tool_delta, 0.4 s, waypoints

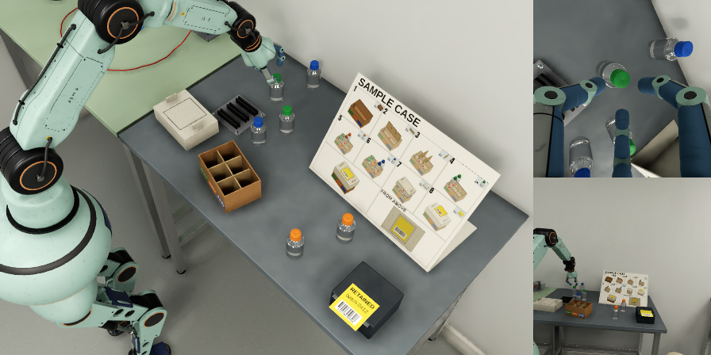R 0 1087 1188, 34 90 28, 89 -21 -40, 42, tips 0 -29 147, 25 14 146, -25 15 147. Base. Camera 1217, -1 80 60, 100 1 0

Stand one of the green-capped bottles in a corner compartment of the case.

R508502525500500500501t500500500i500500500m501500500 B500500500
